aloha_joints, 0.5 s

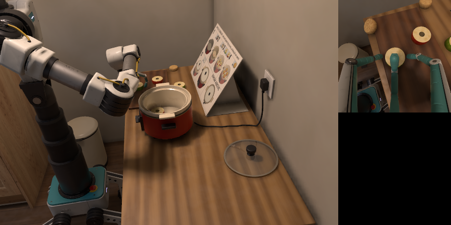R joints 59 20 -86 106 -130 63 -41, 394 188 20, 19 46 -87, 64 -73 -25, 79, tips 0 -47 200, 41 24 200, 38 -22 122. Torso joints 396. Camera 456 -1147 807, 6 81 -58, 99 -13 -9
[1.031, 0.345, -1.498, 1.856, -2.275, 1.104, -0.709, 0.45, 0.000, -0.047, 0.200, 0.041, 0.024, 0.200, 0.038, -0.022, 0.122, 0.396]

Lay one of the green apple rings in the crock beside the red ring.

[1.031, 0.345, -1.497, 1.857, -2.276, 1.104, -0.709, 0.30, 0.000, -0.032, 0.200, 0.027, 0.014, 0.199, 0.038, -0.021, 0.122, 0.396]
